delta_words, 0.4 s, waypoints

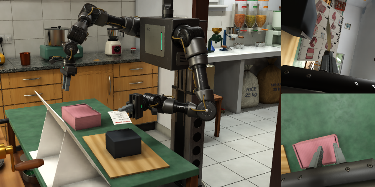R -391 440 1756, -15 98 -9, -50 0 87, 30. L -82 464 1440, -64 0 -76, 0 -100 0, 0. Base. Camera 618, 0 26 97, 100 0 0

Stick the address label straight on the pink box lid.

R right 0 L left 47 away 78 tipaway 1 cw 26 tipright 1 close 1 B500500500
